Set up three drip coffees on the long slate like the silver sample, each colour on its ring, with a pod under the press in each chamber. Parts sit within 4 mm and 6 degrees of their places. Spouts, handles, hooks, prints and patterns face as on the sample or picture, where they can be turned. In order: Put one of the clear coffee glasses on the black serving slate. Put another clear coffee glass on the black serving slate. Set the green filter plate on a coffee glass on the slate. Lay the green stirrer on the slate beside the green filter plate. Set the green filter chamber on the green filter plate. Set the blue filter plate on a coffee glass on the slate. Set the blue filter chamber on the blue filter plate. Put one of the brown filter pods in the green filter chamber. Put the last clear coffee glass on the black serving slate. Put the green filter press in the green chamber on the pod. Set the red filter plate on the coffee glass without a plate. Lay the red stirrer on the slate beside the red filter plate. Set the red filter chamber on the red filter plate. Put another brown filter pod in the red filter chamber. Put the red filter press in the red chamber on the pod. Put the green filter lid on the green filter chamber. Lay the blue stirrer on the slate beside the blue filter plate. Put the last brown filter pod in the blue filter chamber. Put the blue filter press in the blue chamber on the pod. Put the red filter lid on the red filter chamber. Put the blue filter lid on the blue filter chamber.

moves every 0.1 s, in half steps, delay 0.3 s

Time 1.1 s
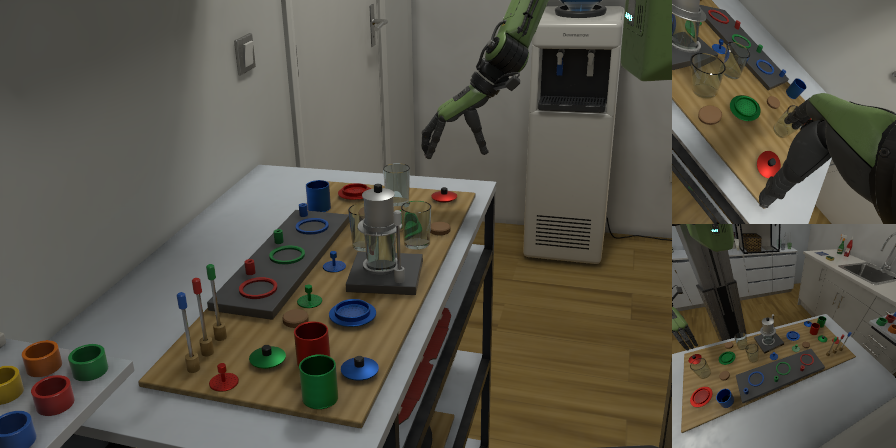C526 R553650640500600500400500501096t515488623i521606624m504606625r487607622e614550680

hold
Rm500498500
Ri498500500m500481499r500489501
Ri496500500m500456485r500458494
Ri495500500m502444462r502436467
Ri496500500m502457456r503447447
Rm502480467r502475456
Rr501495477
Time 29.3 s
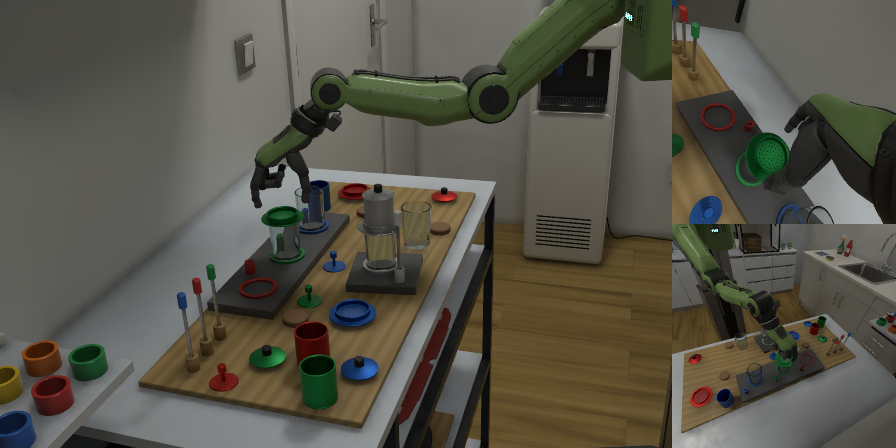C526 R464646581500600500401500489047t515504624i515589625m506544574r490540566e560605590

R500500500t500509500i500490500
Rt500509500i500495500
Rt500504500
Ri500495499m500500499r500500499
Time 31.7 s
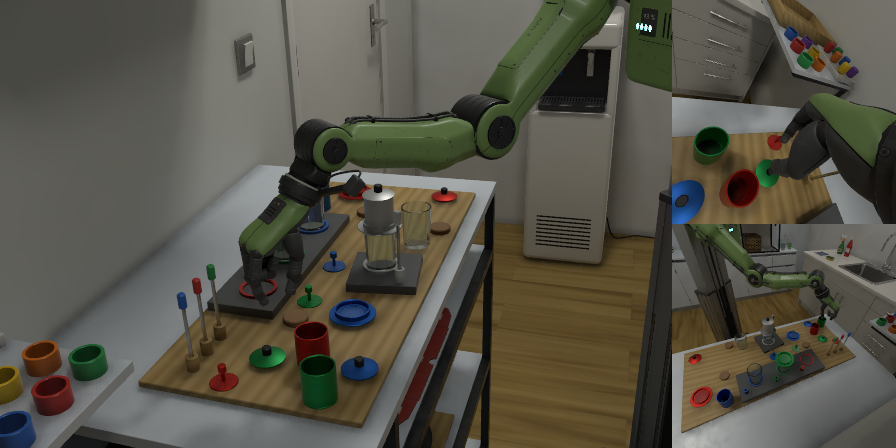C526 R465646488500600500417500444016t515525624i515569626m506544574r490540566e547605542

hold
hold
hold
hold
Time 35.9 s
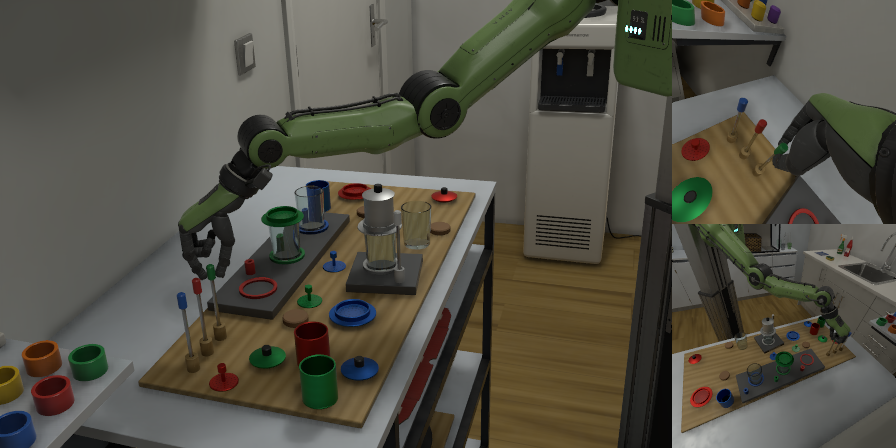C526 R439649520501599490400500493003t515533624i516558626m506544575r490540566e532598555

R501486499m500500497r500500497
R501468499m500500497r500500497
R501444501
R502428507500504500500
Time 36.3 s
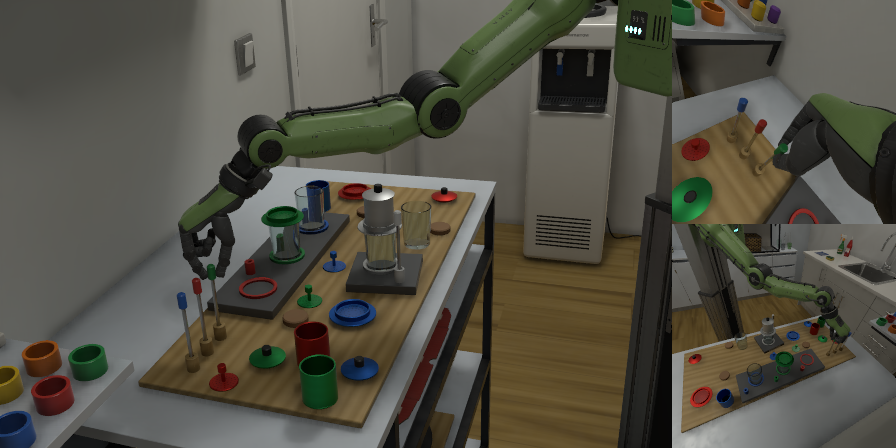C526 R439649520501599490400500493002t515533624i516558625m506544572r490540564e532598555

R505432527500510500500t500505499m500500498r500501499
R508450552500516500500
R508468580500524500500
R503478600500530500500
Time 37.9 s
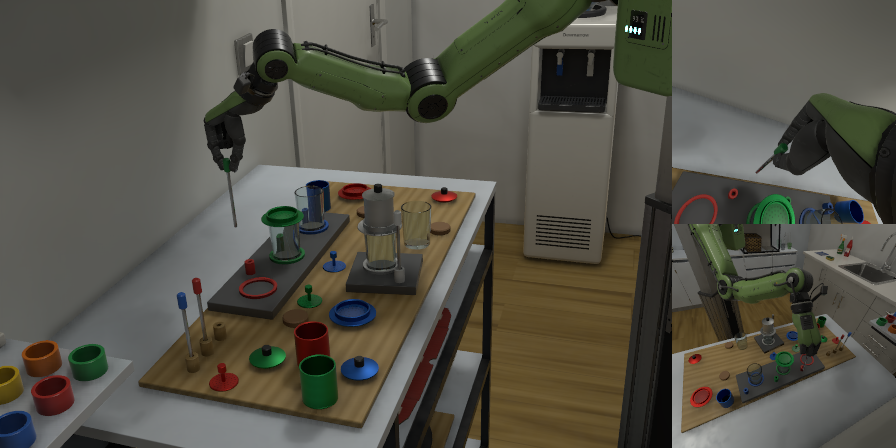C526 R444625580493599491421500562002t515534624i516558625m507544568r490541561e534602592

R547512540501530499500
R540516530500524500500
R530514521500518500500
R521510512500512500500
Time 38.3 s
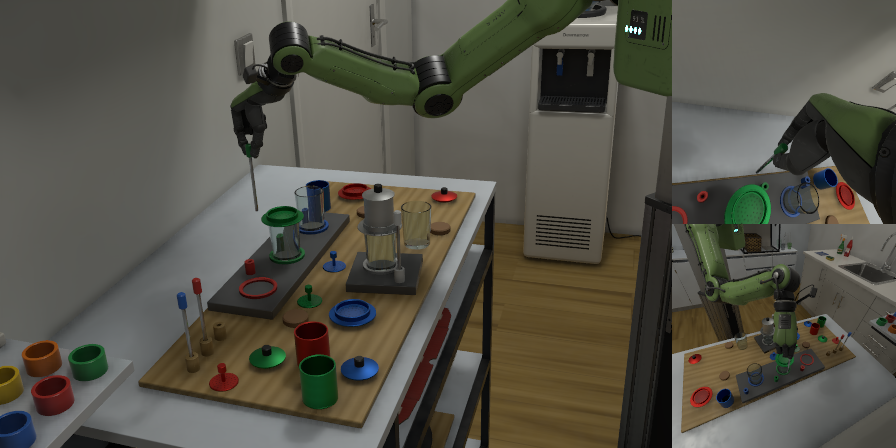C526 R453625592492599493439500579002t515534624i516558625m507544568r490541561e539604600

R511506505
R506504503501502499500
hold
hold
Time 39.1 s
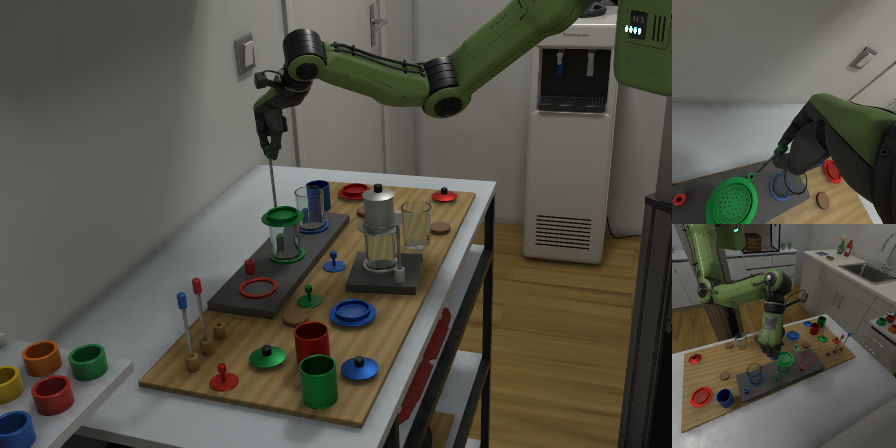C526 R459628596491599495449500586002t515534624i516558625m507544568r490541561e542605604

R500528500500496500500
R500526500
R501526499500496500500
R501522499
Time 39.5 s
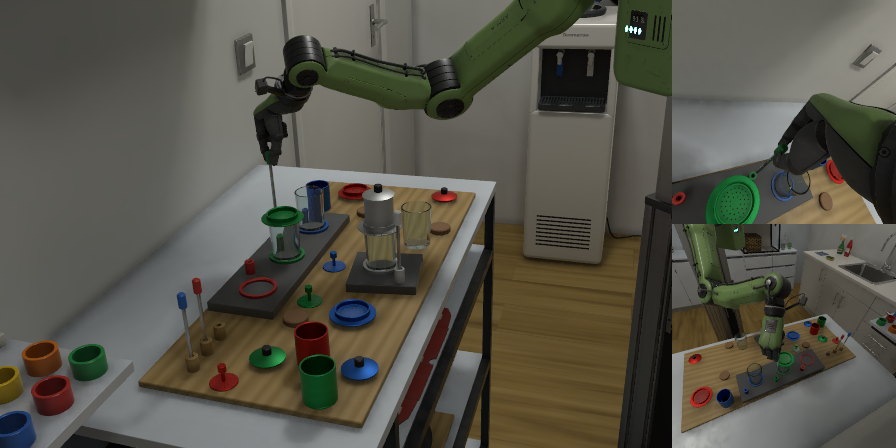C526 R459632596491599494448500586002t515534624i516558625m507544568r490541561e543607603

R500518500500498500500
R500514500500498500500
R500512500
R500510500500498500500
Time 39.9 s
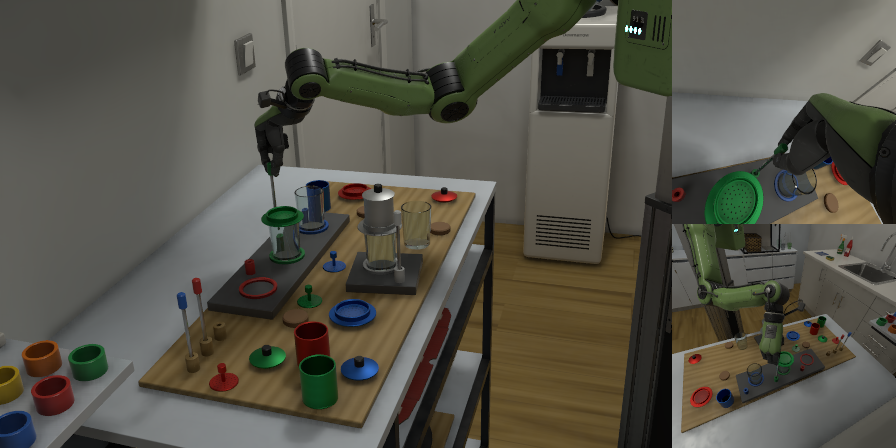C526 R459637596491599494447500584002t515534624i516558625m507544568r490541561e545608604

R500508500t502505499
hold
hold
hold
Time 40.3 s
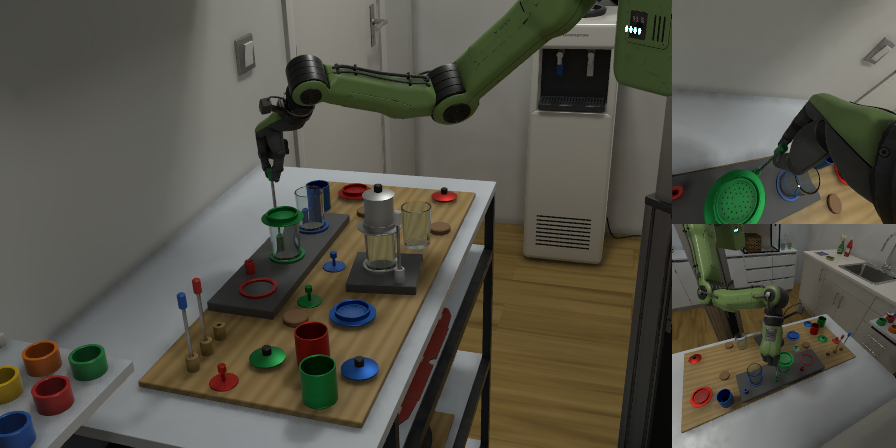C526 R459640596492599494445500584002t515534624i516558625m507544568r490541561e546609604

hold
hold
hold
hold
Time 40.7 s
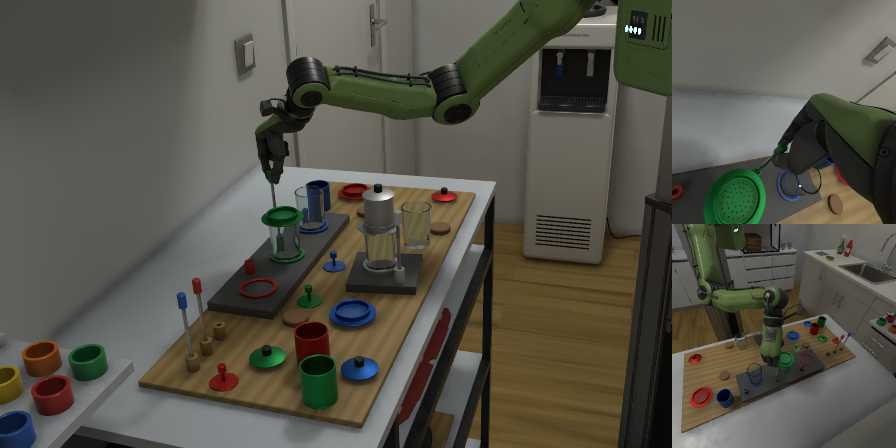C526 R459640596492599494445500584002t516534624i516558625m507544568r490541561e546609604

R503500497496510499500
R507502496493520496500t499504499
R507508496493518496500i500496499m500500501
R504512496497510497500r500500501
R503516497499502499500
R501516499t501504499
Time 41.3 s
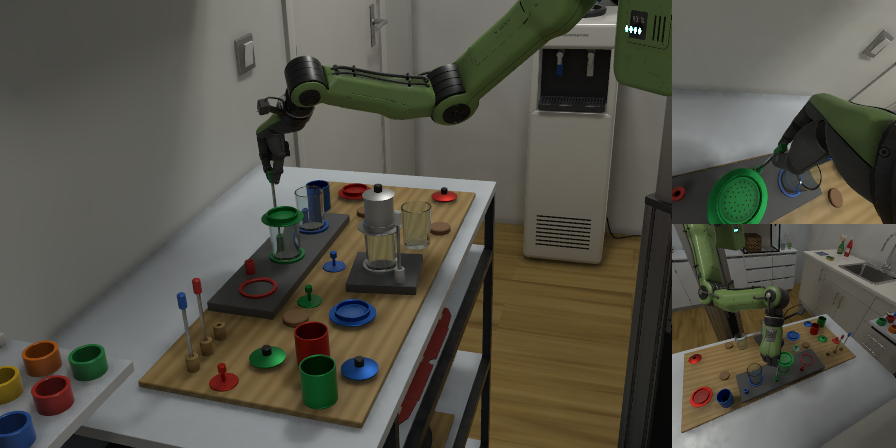C526 R460641595493599491454504588002t515533624i516557625m507544568r490541561e544608602

R500514500500498500500
R500510500t501503499i501497499
Rt500501500i500499500
Rt500499500i500501500
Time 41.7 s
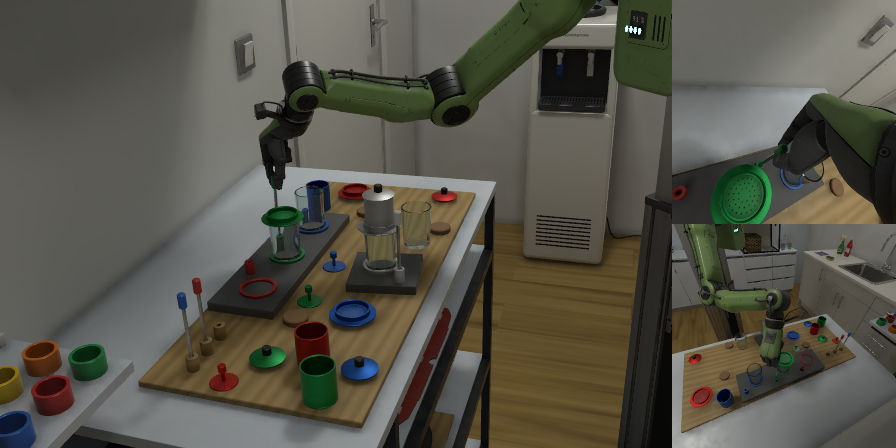C526 R460644595493599490454505589002t515533624i516558626m507544569r490541562e545609601

Rt500498500i500503500
Rt500497500i500504500
Rt500496500i499505500
Rt500496500i499507500m500500502r500500502
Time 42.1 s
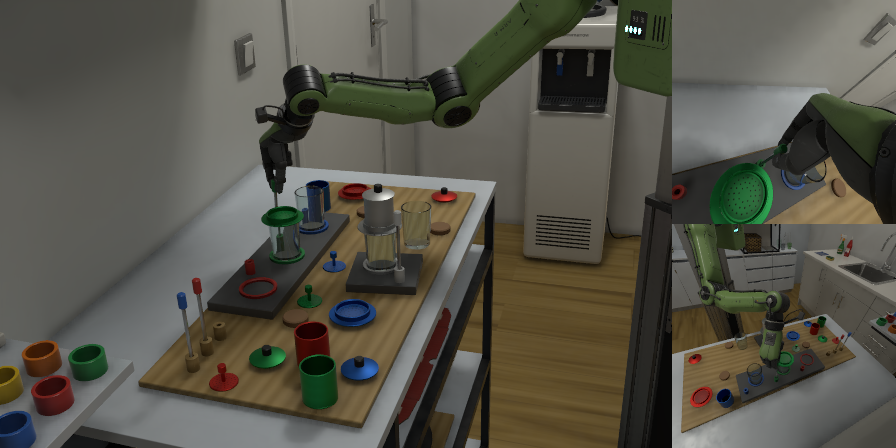C526 R460644595493599490454505589004t515532625i516558626m507544569r490541562e545609601

Rm500499503r500499503
Rm500499503r500499503
Rm500500502r500499503
R500496500m500500502
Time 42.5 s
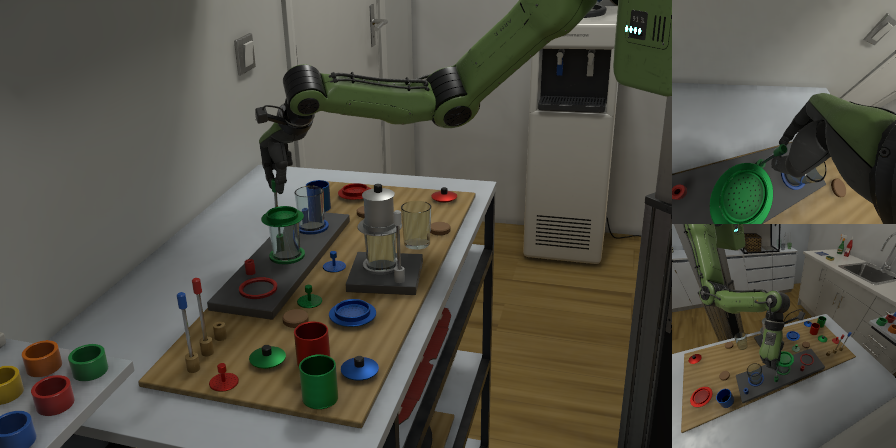C526 R460644595493599490454505589012t515528625i515565626m507544571r490541563e545609601

R500484500500502500500r500500501
R499466499500504500500t500496500i500503500
R500444494500506500500t500488500i500512500
R503428489t500480500i500519500
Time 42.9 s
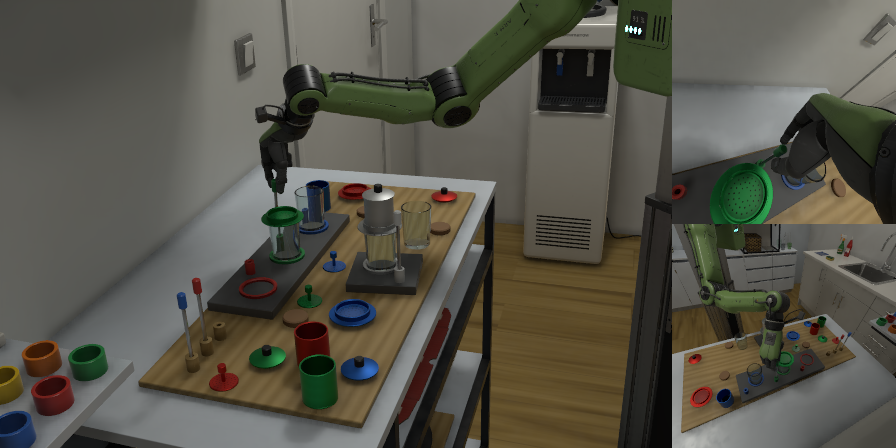C526 R460643595493599491454505589013t515527624i515567626m507543574r490540566e545609601

R507434470500490500500t500482500i500518500
R509454448501474499500
R512476433501464499500
R512488431501462499500
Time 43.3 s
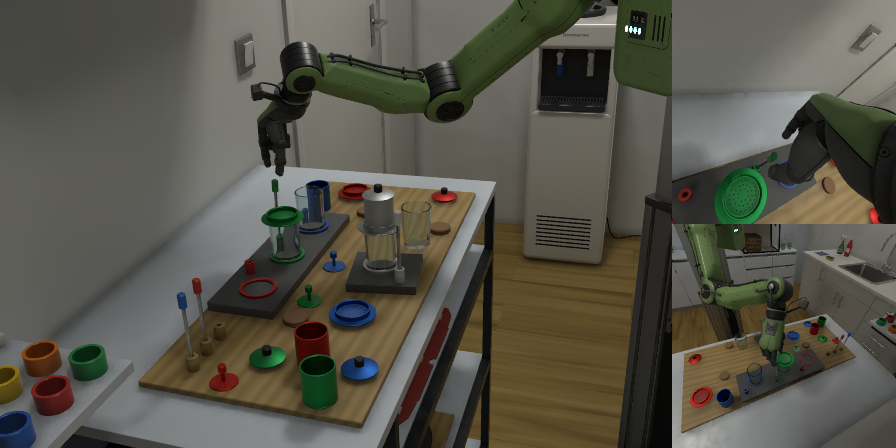C526 R461631593493599491454505589038t515510625i515584626m507543574r490540566e542606601

R510500432501460499500
R510510432501460499500
R510516432500460500500
R510518429500460500500
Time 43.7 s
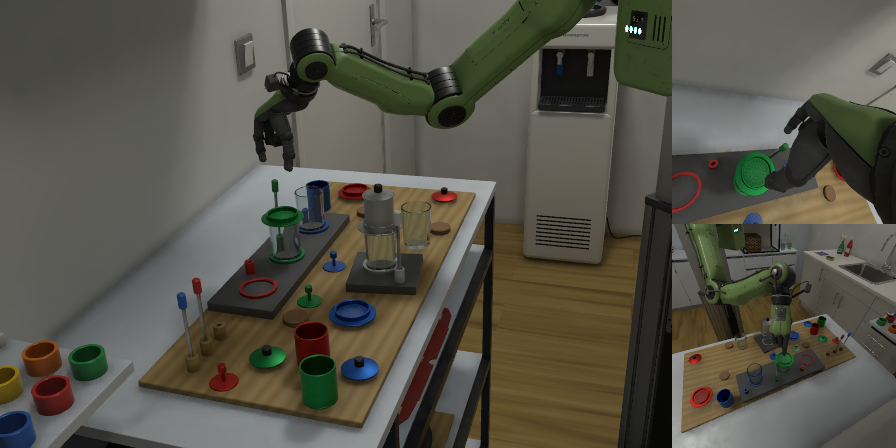C526 R464628578497600491430505571045t515505625i515588626m507543574r490540566e543609596

R512518428500460500500
R512520428501460499500
R512522428503460500500
R512522428501460501500
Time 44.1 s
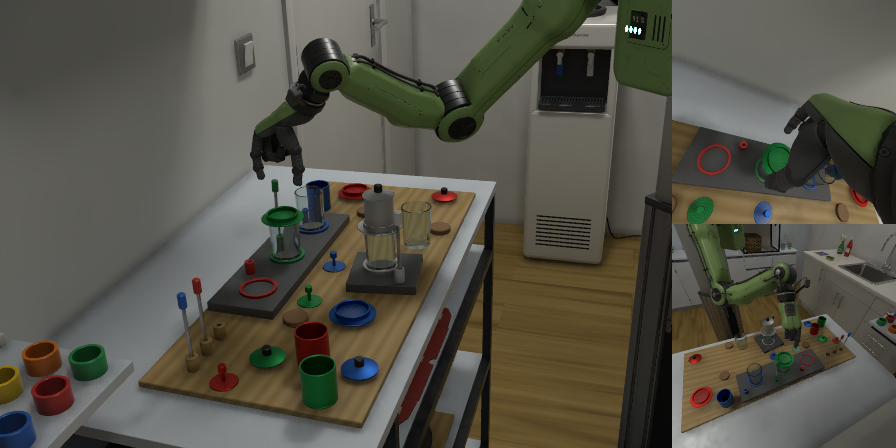C526 R466631565499600491415504552045t515505625i515588626m507543574r490540566e546614590

R513522426501462501500
R513522423501462501500
R513522421503460500500
R513524418503460500500
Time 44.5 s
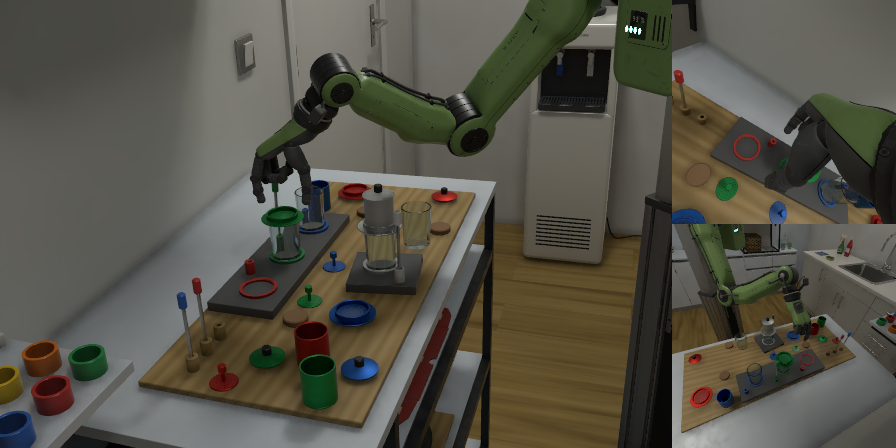C526 R468635551501600493404503526045t515505625i515588626m507543574r490540566e550618582

R514522416501460501500
R517524413501460501500
R517526411501460501500
R515528406501462501500
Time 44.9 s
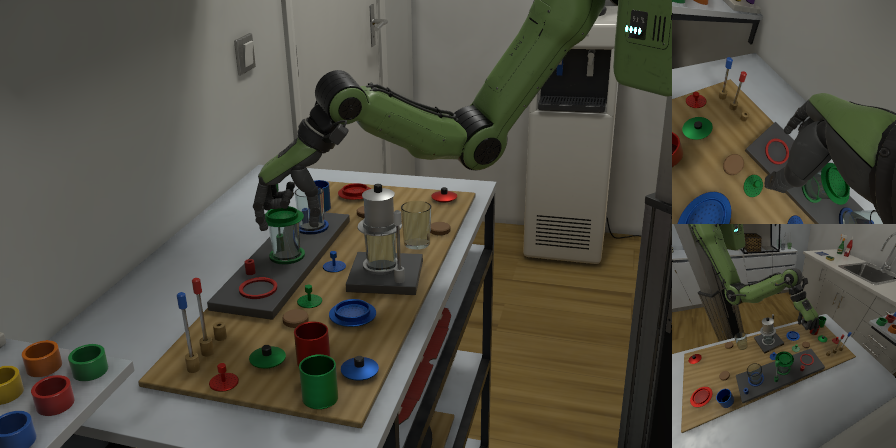C526 R471640535503600495400503498045t515505625i515588626m507543574r490540566e553621572

R517528402501462501500
R518528398501460501500
R520528394501460504500
R521530392500460503500
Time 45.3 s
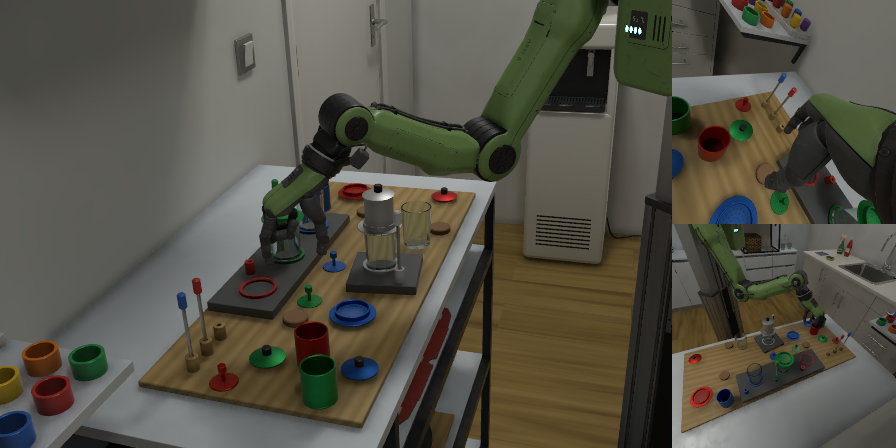C526 R475646514503600498406502467045t515505625i515588626m507543574r490540566e556621560

R521530392500464503500
R521532392500466503500
R518530404500472503500
R516528418501476501500
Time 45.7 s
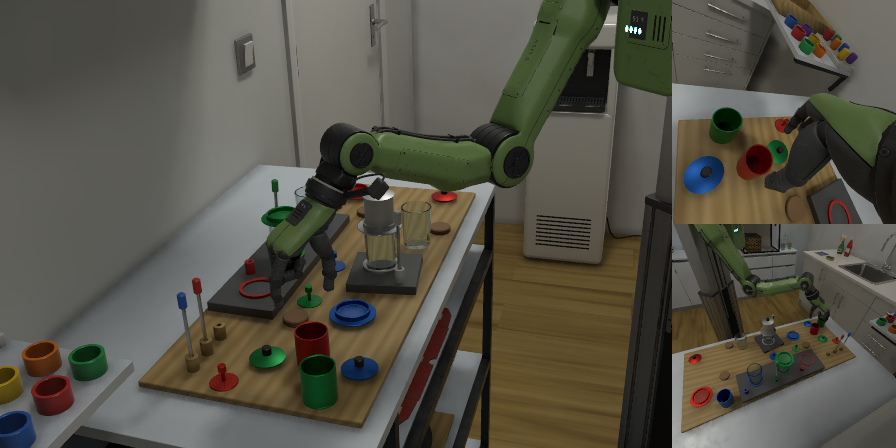C526 R478652495502600500416501445045t515505625i515588626m507543574r490540566e558619546

R512522442500484500500
R508518463499492501500
R505512483499496501500
hold
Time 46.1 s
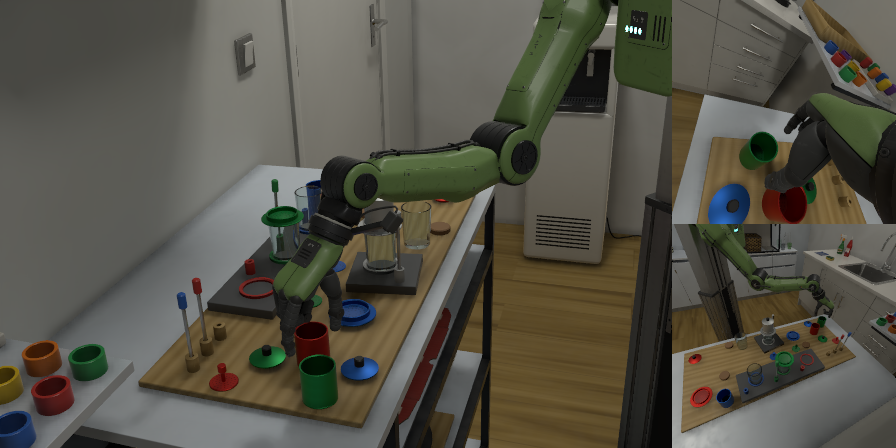C526 R481658477501600501428501431045t515505625i515588626m507543574r490540566e557613537

hold
hold
R499512499
R499524499500502500500t500504500i500497500
R497530500t500503500
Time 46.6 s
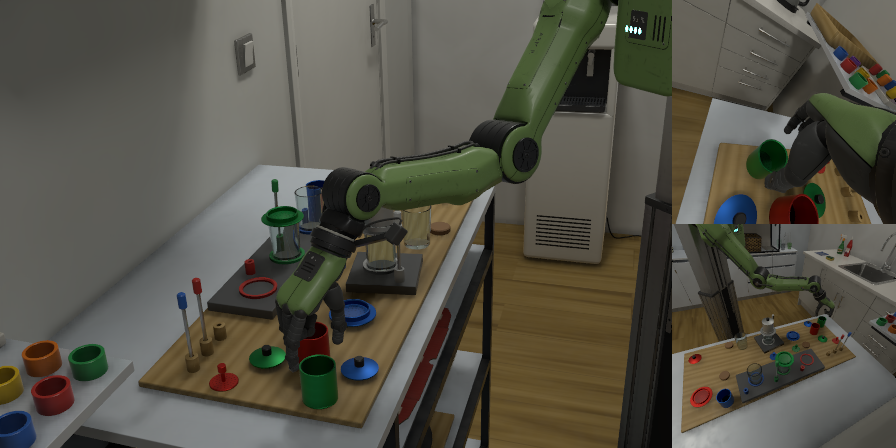C526 R481659476500600500428500430045t515505625i515588626m507543574r490540566e557613536

R499532501500502500500t500507500i500494500m500500497r500500498
R500526500t500501500i500500499m499500500r500501500
R500520500t500505500i500495500m500500499r500500499
R500510500t500499500i500501500m500500502r500500501
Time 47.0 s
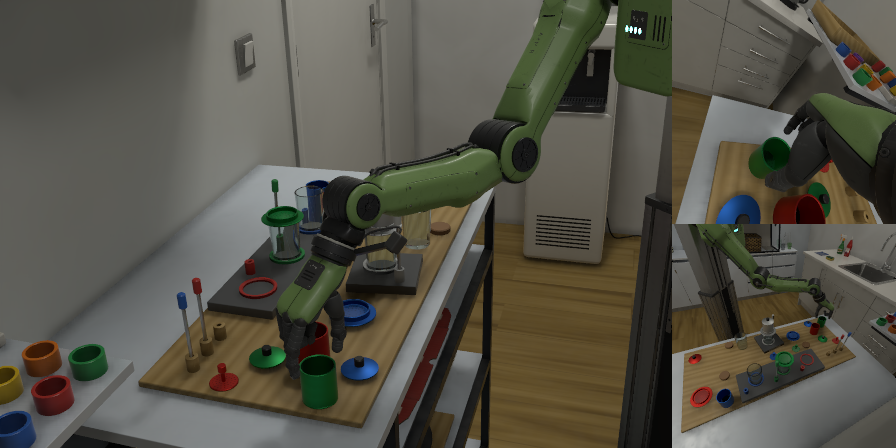C526 R481664476500600500428500431041t515508625i515586626m507543574r490540566e557613536

hold
hold
Rt500504500i500495500
Rt500504500i500495500
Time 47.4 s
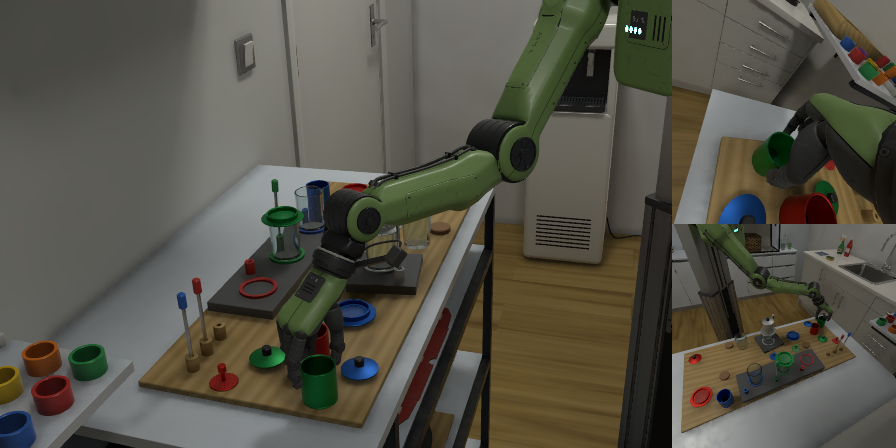C526 R481667476500600500427500431037t515511625i515583626m506543573r490540565e556613536

Rt500504500
Rt500504500i500495500
Ri500495500
Rt500499500i500499500
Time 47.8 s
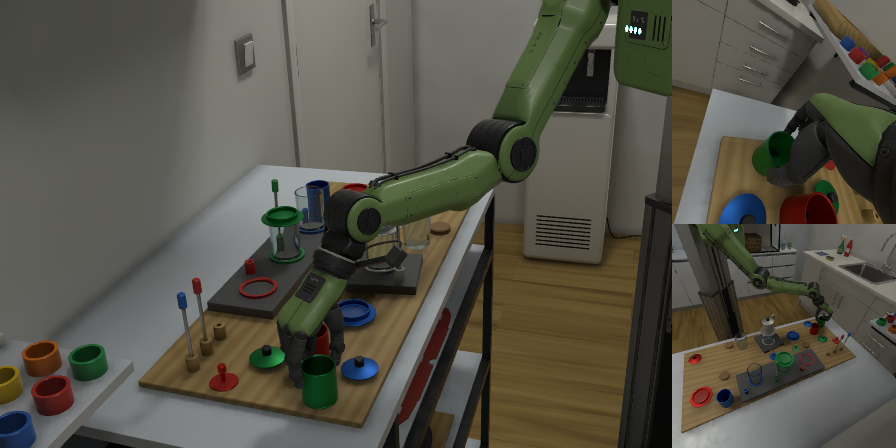C526 R481667476500600500427500431032t515514625i515579626m506543574r490540566e556613536

Rt500503499i500497499m500500499
Rt501507499i501494499m500500497r500500497
R500492500
R499478501t500508499i500493499m500500497r500500497
R486466509500504500500m500500497r500500497
R464460520500510500500i500492499m500500497r500500497
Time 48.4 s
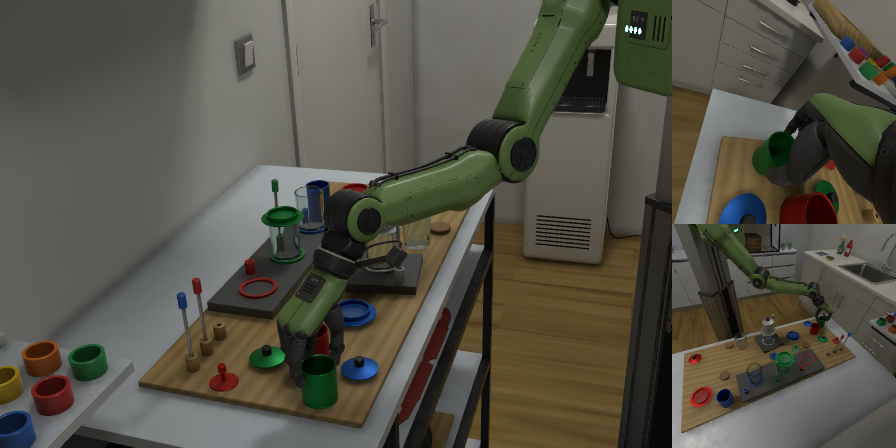C526 R481667476500600500427500431031t515515624i515577625m506543572r490540564e557613536

R440458539500518500500m500500497
R426462556500524500500m500500497r500501497
R421466571500528500500
R426468582500530500500m500500497
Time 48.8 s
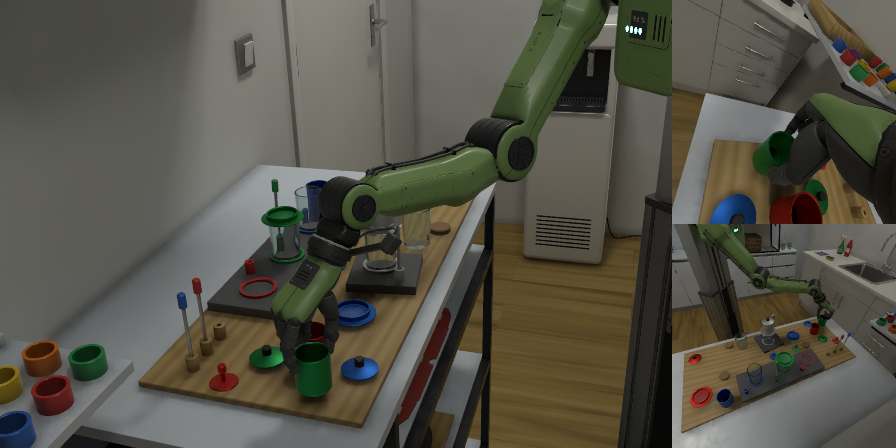C526 R475659480500600500423500436030t515515624i515577625m506543568r490540560e553611538

R438468590500530500500m500501498r500501499
R452468598500530500500
R466466604500530500500
R482468608501530501500
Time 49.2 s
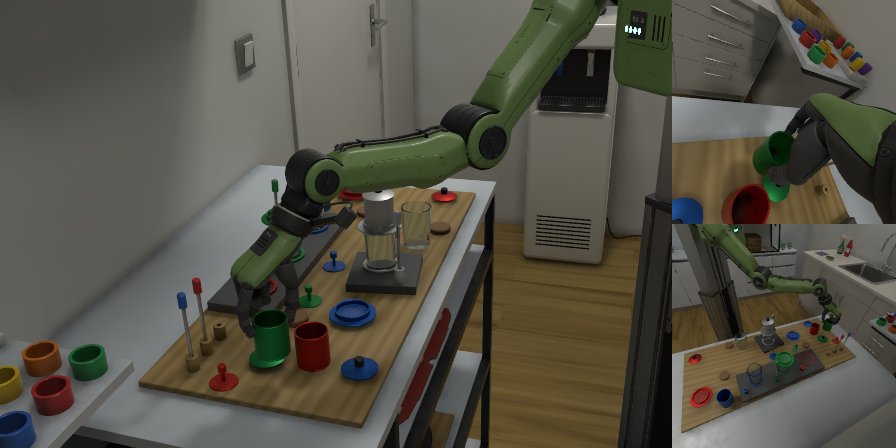C526 R461654493500600500413500451030t515515624i515577625m506543565r490541558e544608545

R495468609501530501500
R506468612500532500500
R513468610500534500500
R517468609501536499500
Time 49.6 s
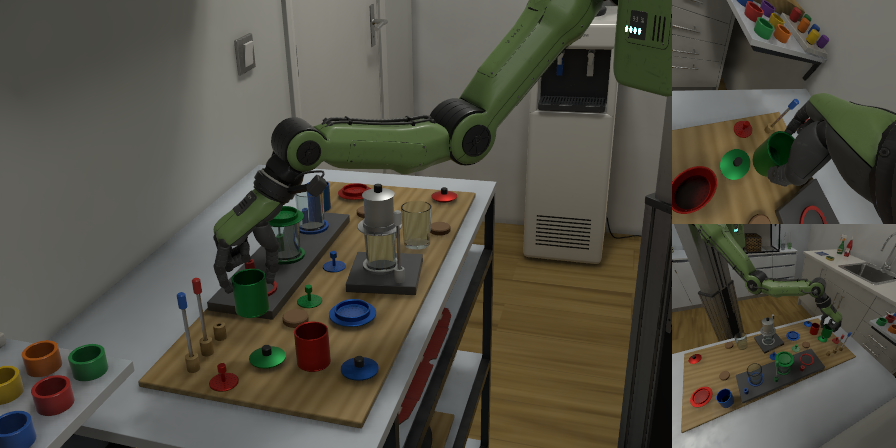C526 R455647514500600500404500470031t515515624i515577625m506544565r490542558e543611557

R523468606501536499500
R524468604501538499500
R524470599500538500500
R521472593500538500500
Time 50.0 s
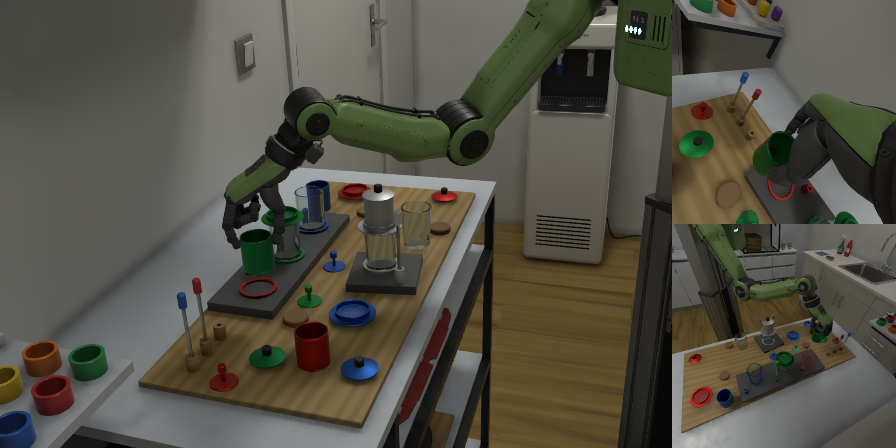C526 R458640536500600500400500495031t515515624i515577625m506544565r490542558e546616572

R517476589501538499500
R513482585501538499500
R510490579501536499500
R508502575500534500500
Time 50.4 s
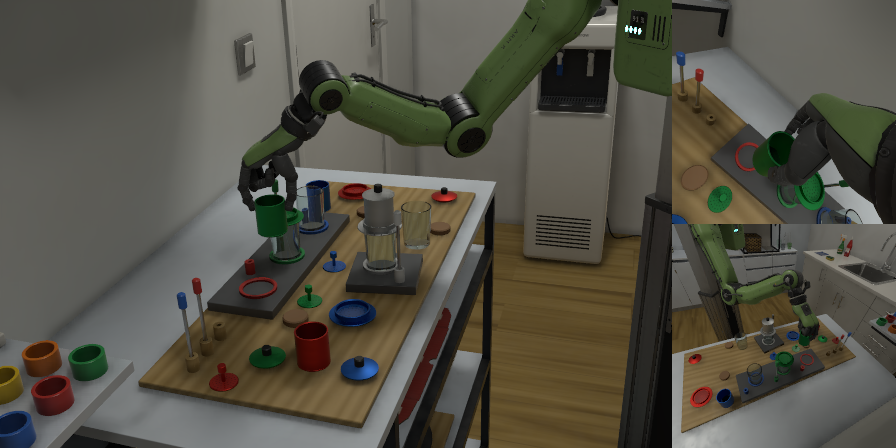C526 R463634556500600499402500522031t515515624i515577625m506544565r490542558e547616585

R502510566500530500500
R499516555500526500500
R498518542501518499500
R499516530501512499500
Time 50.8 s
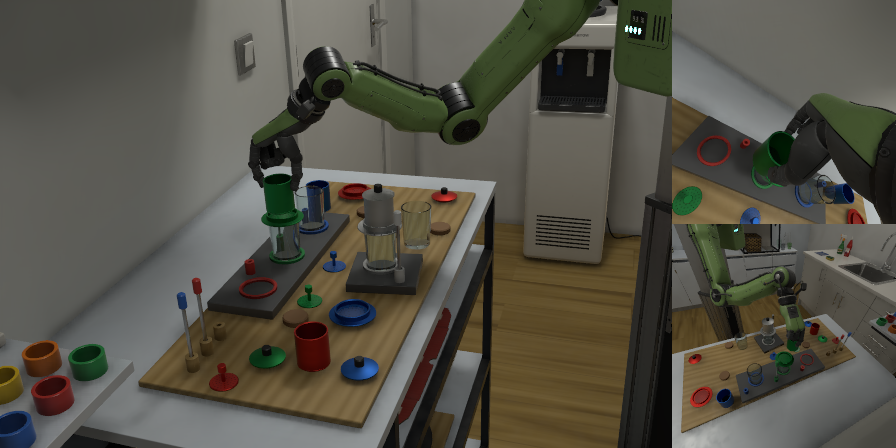C526 R465633572500600500411500546031t515515624i515577625m506544565r490542558e547614595

R499510518500508500500
hold
hold
R500500500
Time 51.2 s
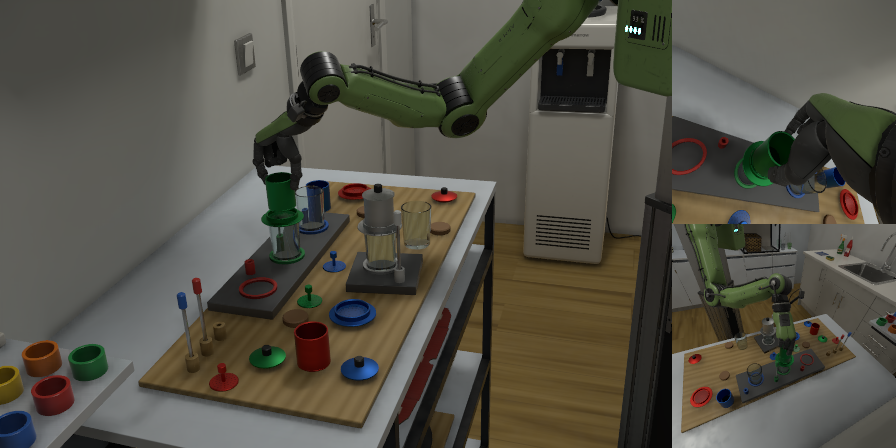C526 R464637580500600500418500557031t515515624i515577625m506544565r490542558e548613598

Rt499507500
R500504500500498500500
R499508499
R499512499500496500500
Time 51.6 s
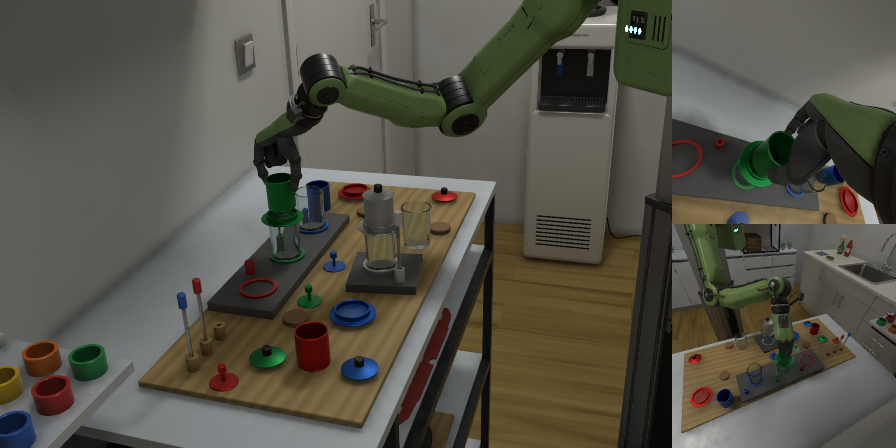C526 R464637580500600500418500557031t515515624i515577625m506544565r490542558e548613598

R499514499
R500514500
R500512500500498500500
R501510499
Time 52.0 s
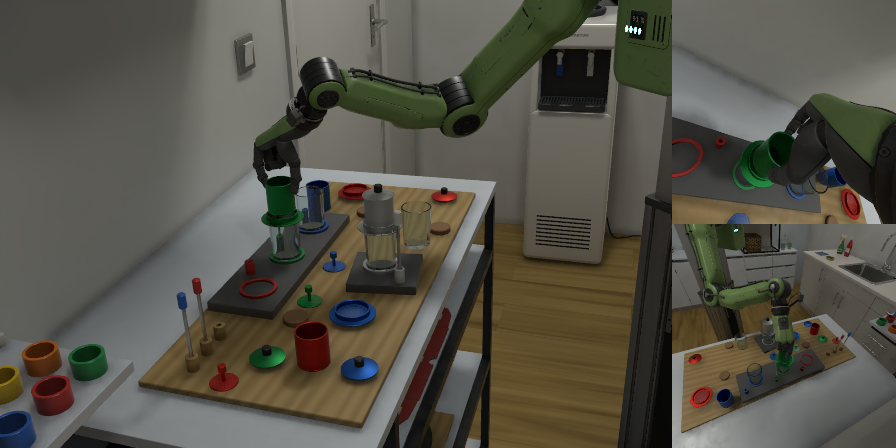C526 R464640580500600500417500555031t514515625i515577625m506544565r490542558e548613598

R501510499500498500500
R501506499t500504500i501496500
Rt501500500i500499500
Rt500498500i500502500
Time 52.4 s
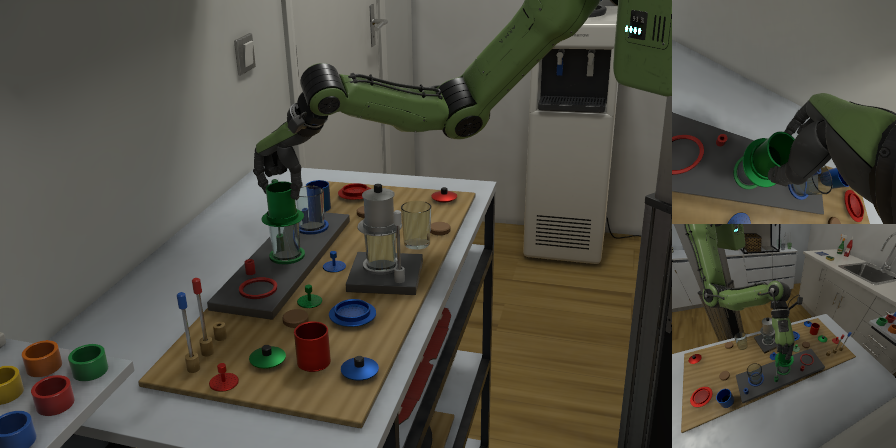C526 R464642580500600500416500554031t514515625i515577625m506544565r490542558e549614598

R500502500t500497500i500503500
Rt500496500i500504500
Rt500493500i500508500m500500502r500499502
Rt501494500m500499505r500499505
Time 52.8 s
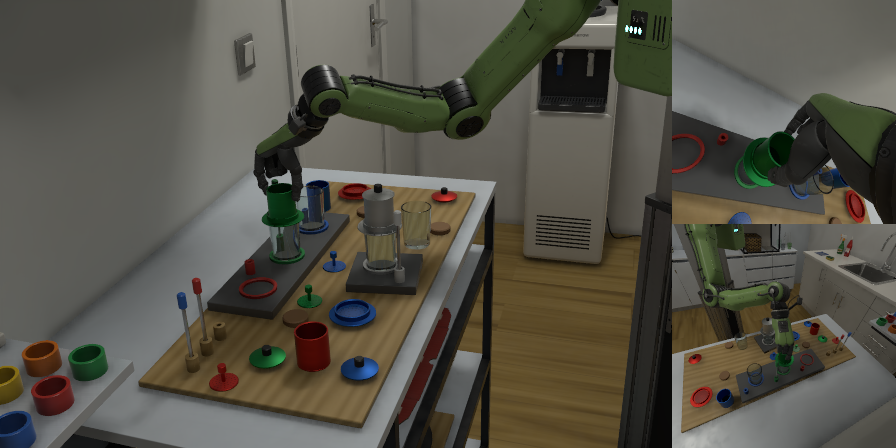C526 R464642580500600500416500554034t514513625i515579625m506544565r490542558e550614598

Rm500500506r500499506
Rm500500506r500499506
Rm500500505
R500492500
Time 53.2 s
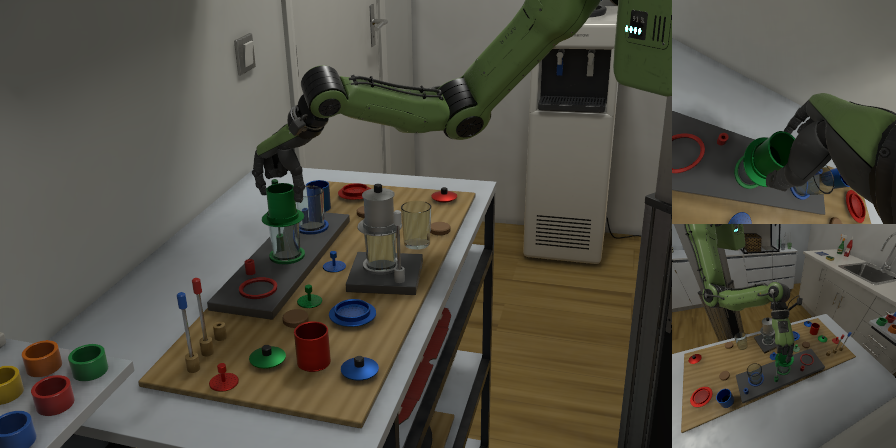C526 R464642580500600500416500554043t514507625i515586625m506544569r490541562e550614598

R501478499500504500500
R507464490500500500500t500496500i500505500r500500501
R517456471500492500500
R526460453501480499500t500497500
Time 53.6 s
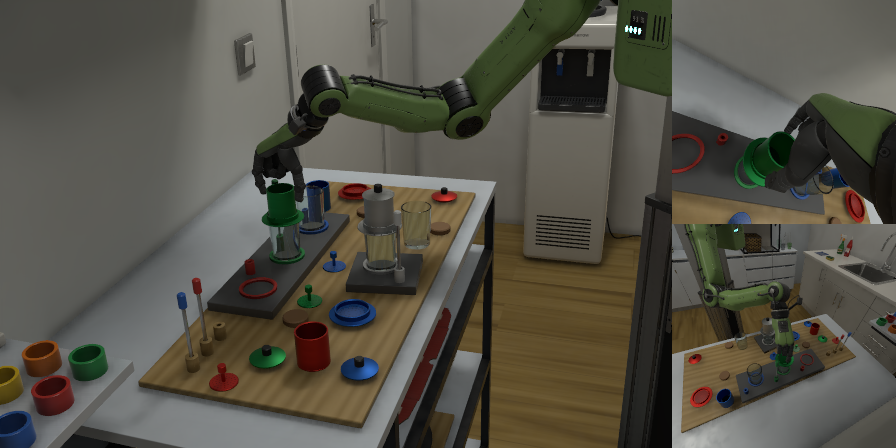C526 R464641580500600500416500555044t515506625i515587625m506544574r490540565e549614598

R536472440503472497500
R539488434503464497500
R539502434504462499500
R536514437503462500500
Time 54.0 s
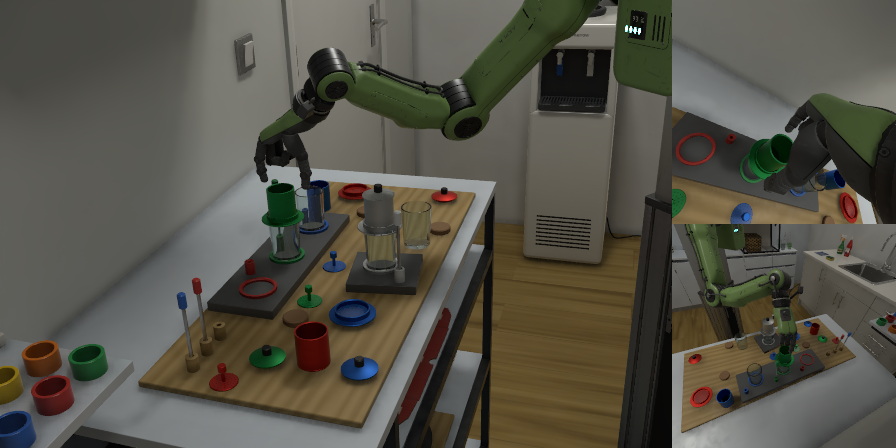C526 R470633570501600502409500542050t515502625i515591625m506544574r490540566e549615596

R533526440503462497500
R532538442503462497500
R532548444503462500500
R533556446503462500500
